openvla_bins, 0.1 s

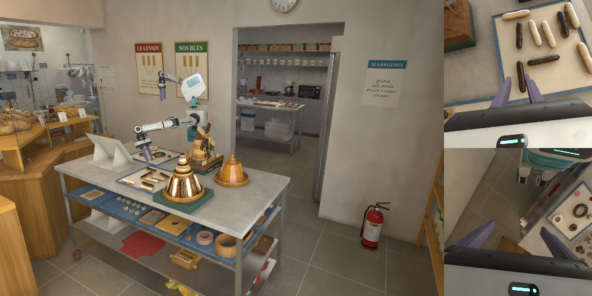R -632 -527 2895, -1 95 32, -2 32 -95, 128. L -585 94 2186, 36 93 4, -58 26 -78, 38. Base. Camera 891, 1 -95 -32

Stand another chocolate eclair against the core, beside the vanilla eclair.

128 128 128 128 128 128 255 132 137 127 126 128 128 75 128 128 128
